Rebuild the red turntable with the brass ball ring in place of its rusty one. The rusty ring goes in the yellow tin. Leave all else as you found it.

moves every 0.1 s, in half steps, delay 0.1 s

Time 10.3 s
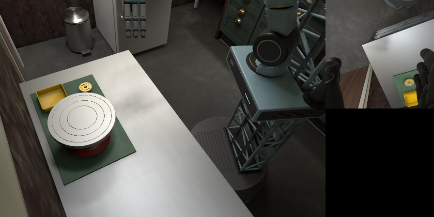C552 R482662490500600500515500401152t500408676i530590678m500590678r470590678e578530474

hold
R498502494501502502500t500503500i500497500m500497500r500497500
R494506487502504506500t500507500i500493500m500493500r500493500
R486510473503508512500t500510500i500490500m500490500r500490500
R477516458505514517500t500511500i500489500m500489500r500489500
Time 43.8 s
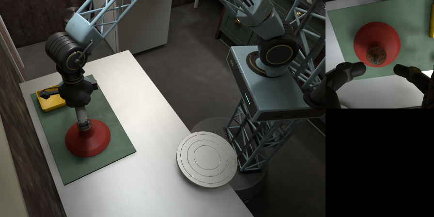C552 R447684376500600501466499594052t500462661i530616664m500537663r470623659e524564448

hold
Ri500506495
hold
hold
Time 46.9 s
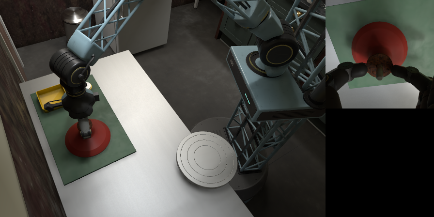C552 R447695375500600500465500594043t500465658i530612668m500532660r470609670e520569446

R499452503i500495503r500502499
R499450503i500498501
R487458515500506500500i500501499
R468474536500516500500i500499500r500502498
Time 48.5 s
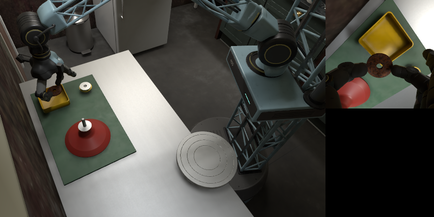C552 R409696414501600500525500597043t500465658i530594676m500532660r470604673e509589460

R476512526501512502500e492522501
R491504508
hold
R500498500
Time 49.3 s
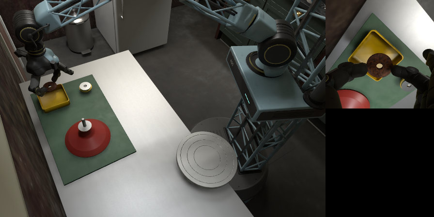C552 R402700421500600500534500594043t500465658i530594676m500532660r470604673e506596461

R504548485500484500500
R503544492498488501500
R501538497
R500534500
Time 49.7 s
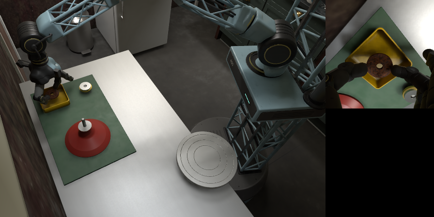C552 R403709418500600500524500597043t500465658i530594676m500532660r470604673e504600461

R501528497
R502518499501500502500
R500508500
hold
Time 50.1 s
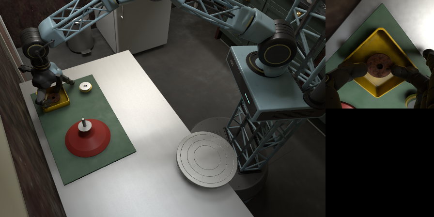C552 R403715418499600500523500597043t500465658i530594676m500532660r470604673e503603461

R500500500
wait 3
Rt500503499m500495498r500502499
R500496500t500499500m500499500r500501500
Rm500501500
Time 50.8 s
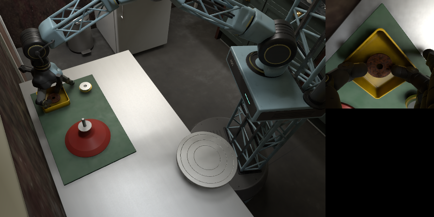C552 R403715418499600500523500597043t500465658i530594676m500532660r470604673e503603461

R500492500
R500478500t500498500i500507497m500503500r500505497
R503462503t500497501i500516491m500503501r500512491
R515456509500494500500t500498501i500517491r500510493
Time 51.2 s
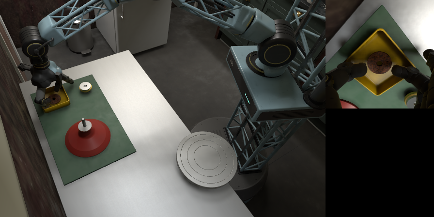C552 R403711418499600500524500597045t500464658i530597675m500533660r470605672e504602461

R529458516500488500500i500516490r500514489e520454522
R549464527500482500500i500514491r500513490e530440535
R566468537502476499500i500513490r500510492e541432550
R576476543501470497500e545438559
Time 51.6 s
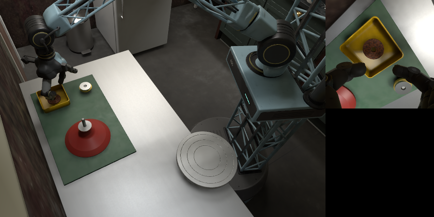C552 R411703423499600500514500599049t500463659i530618663m500535661r470616664e508592466

R579484546499468498500i500504496r500505496e547440558
R577492543499470498500i500505496r500508493e546448556
R572496541499472498500i500503497
R555500531501478497500i500505496r500505496
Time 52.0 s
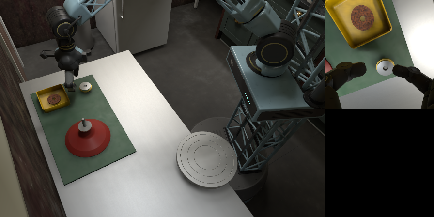C552 R427700432499600500491500600049t500463659i530622659m500535661r470622660e519579478

R534502522501486497500i500502498
R517500508
hold
R499500498500500500500
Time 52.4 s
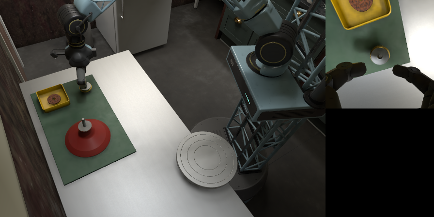C552 R434700436500600500482500598049t500463659i530625657m500535661r470625657e524574484

R499500498
hold
R500504500t500498503m500502503
R500522500m500503504
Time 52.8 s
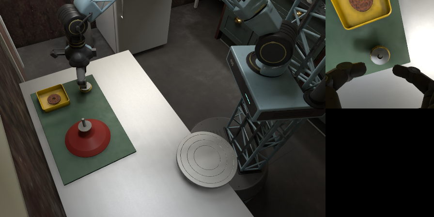C552 R434700436499600500482500598049t500463659i530625657m500535661r470625657e524574484

R500542500m500503504
R498552501
R498550501
R501544502
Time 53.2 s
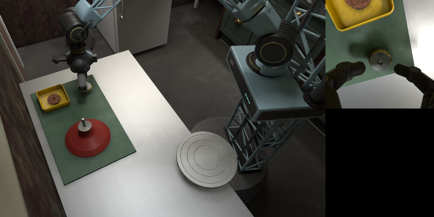C552 R434709436500600500482500598054t500461662i530625657m500538665r470625657e521578484

R501536502
R500526500
R499518498
R500510500
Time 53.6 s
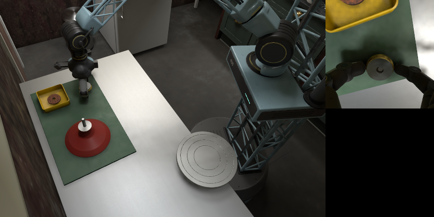C552 R434716436500600500482500598054t500461662i530625657m500538666r470625657e518583484

hold
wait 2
Rt500504496m500496495
Rt500506496m500495495
Rt500505496m500495495
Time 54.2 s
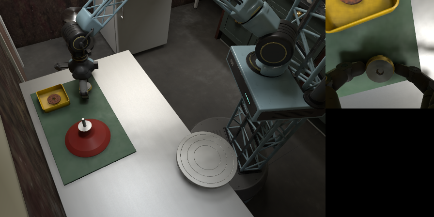C552 R434717436499600500482500598053t500461662i530625657m500537665r470625657e518583484

Rt500499501m500499501
Rt500500501i500496504m500495501r500497503
Rt500502501i500493506m500492500r500493506
R500496500i500493506r500493506
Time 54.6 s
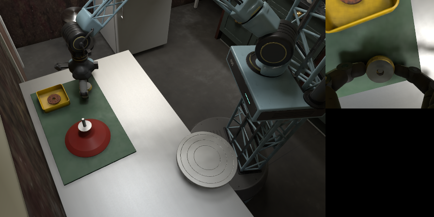C552 R434717436499600500482500598050t500462660i530624657m500536663r470624657e518583484

R500490500t500504498i500492506m500494497r500492506e502494495
R501480497i500492506r500492506e507488495
R503468497i500492506r500492506e509482496
R503460488i500492505r500492505e511478495
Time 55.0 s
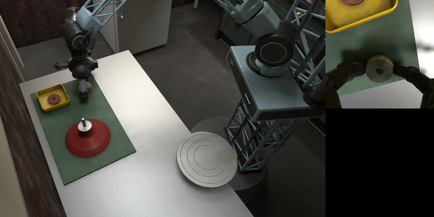C552 R434715436499600500482500598048t500463660i530615665m500534663r470615665e519582484

R506454473500498500500t500504499i500492505m500494498r500492505e510476487
R511452454499496498500i500492505r500492505e510474478
R515452439499494498500i500492505r500492505
R514454433500494500500
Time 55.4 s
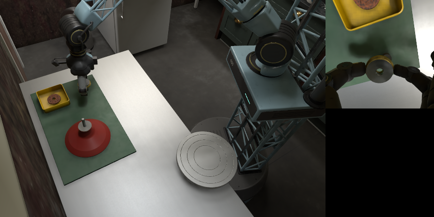C552 R435706431500600500481500598048t500463660i530606671m500534662r470606671e521577481

R514454433500494500500
R515454430500494500500
R515454430500494500500
R515456430500494500500
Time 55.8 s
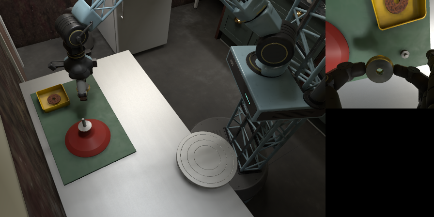C552 R438696416499600500477500597048t500463660i530600674m500535662r470600675e522572475

R515456430
R516456432499496498500
R515458430499494498500e503484462
R515468428500492500500
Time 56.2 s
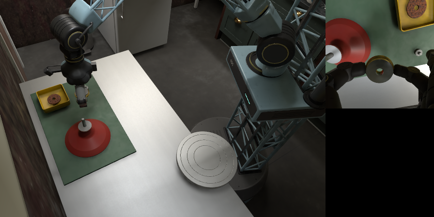C552 R441687401500600500473500596048t500463660i530600675m500535662r470600675e523568468

R519482422500492500500
R519492422500494500500
R516496426500494500500
R513498435
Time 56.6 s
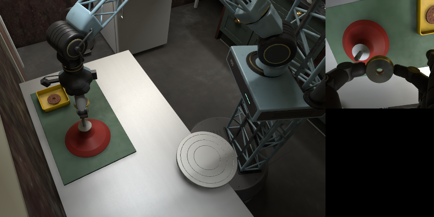C552 R445683386500600500468500595048t500463660i530600675m500535662r470600675e522567459

R511498454498496501500
R507500475
hold
hold
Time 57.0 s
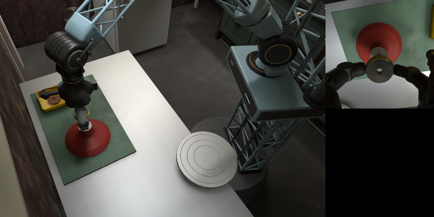C552 R447683375499600500466500594048t500463660i530600675m500535662r470600675e521568453

hold
hold
hold
R502508499
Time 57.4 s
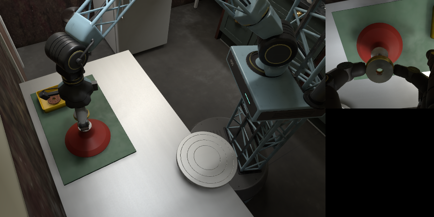C552 R447683375499600500466500594048t500463660i530600675m500535662r470600675e521568453

R504520500
R503526501
R500522500
R500520500
